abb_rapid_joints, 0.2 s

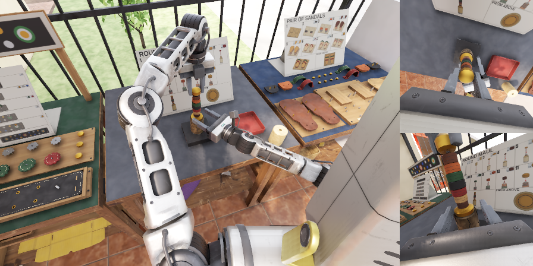R joints 54 4 -70 81 -15 -20 -115, 553 196 116, 64 76 0, 76 -64 0, 62. L joints 120 22 -113 51 -62 100 44, 560 214 240, 0 0 -100, 33 -95 0, 33. Torso joints 351. Base. Camera 16 188 666, 63 2 -77, 1 -100 -1
T_ROB_R: MoveAbsJ [54.3,3.7,-70.1,81.0,-14.5,-19.7,-115.1], vmax, fine, tool0;
T_ROB_R: g_MoveTo 62.0;
T_ROB_L: MoveAbsJ [120.4,22.4,-112.8,51.1,-62.1,100.2,44.5], vmax, fine, tool0;
T_ROB_L: g_MoveTo 32.9;
Set_torso [351.1];
Set_base [0.0,0.0,0.0];

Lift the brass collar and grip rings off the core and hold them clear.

T_ROB_R: MoveAbsJ [54.2,0.6,-69.6,77.3,-15.9,-19.0,-115.0], vmax, fine, tool0;
T_ROB_L: MoveAbsJ [122.5,21.7,-117.4,51.3,-58.2,98.3,69.6], vmax, fine, tool0;
T_ROB_L: g_MoveTo 0.0;
Set_base [0.0,-0.1,0.0];
